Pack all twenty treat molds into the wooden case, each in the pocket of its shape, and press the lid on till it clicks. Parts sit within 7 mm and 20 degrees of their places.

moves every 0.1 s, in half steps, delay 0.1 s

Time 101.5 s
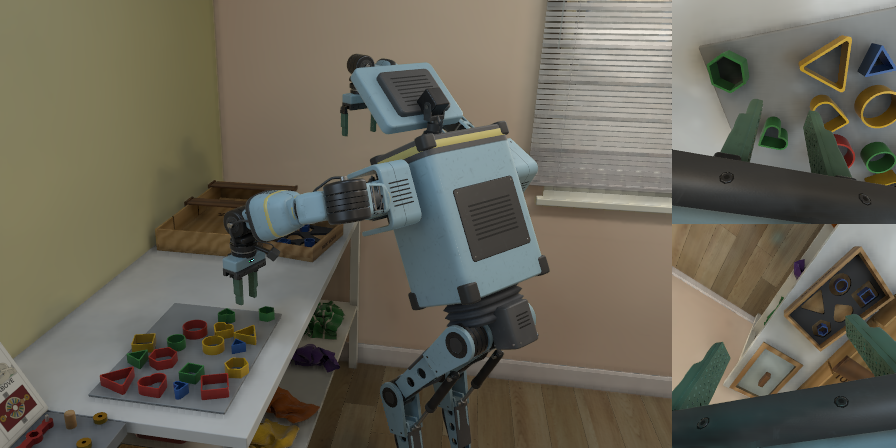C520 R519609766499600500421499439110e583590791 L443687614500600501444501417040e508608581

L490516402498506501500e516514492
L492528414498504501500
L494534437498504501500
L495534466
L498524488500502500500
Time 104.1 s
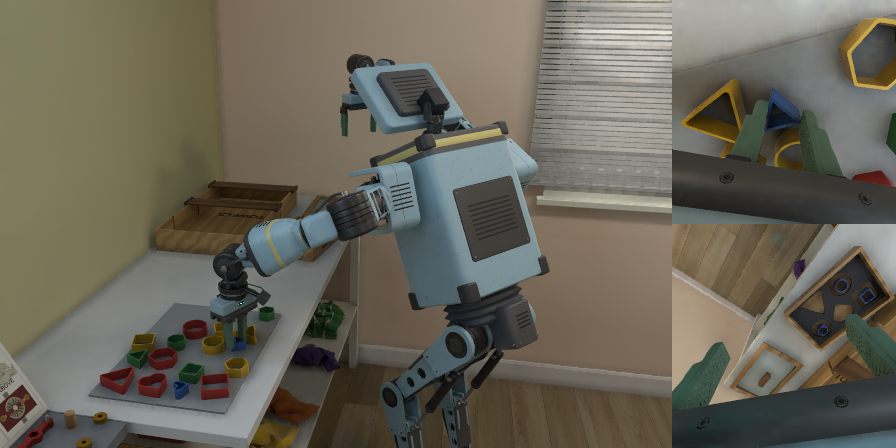C520 R519609766499600500421500439110e583590791 L440701588500600500438500421030e510615579

L504438520500496500500e516476503
L511446551500492500500e512478504
L518460578499488498500e504478505
L522476598499488498500
L522490604500488500500
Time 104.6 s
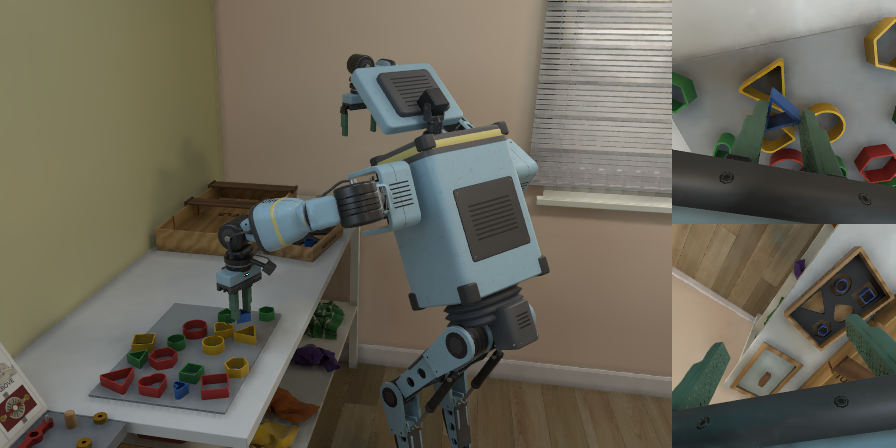C520 R519609766499600500421500439110e583590791 L443687601500600499444499417030e513609580

L524498608502488499500
L525500607502488499500e469500508
L525502606502488499500
L524502604502486499500
L525500606502486499500
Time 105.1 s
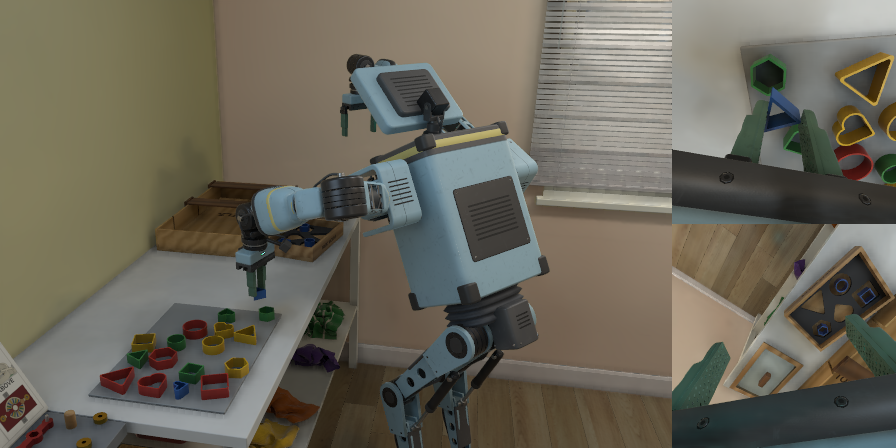C520 R519609766499600500421500439110e583590791 L449687630500600500454500411030e505606582

L525500606500488500500
L525500606500488500500e425524529
L525502606502486499500e420536533
L525500606502486499500e415544543
L527500607500488500500
